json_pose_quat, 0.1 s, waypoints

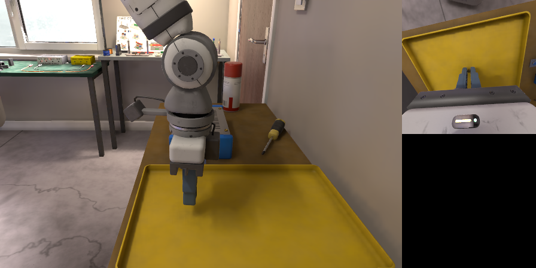R 614 148 41, -1 0 -100, -26 97 1, 7. Camera 754 -218 332, -29 86 -41, 95 32 2
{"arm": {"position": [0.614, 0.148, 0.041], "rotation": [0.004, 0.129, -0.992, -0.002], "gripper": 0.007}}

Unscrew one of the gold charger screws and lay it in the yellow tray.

{"arm": {"position": [0.613, 0.148, 0.040], "rotation": [0.004, 0.135, -0.991, -0.003], "gripper": 0.000}}
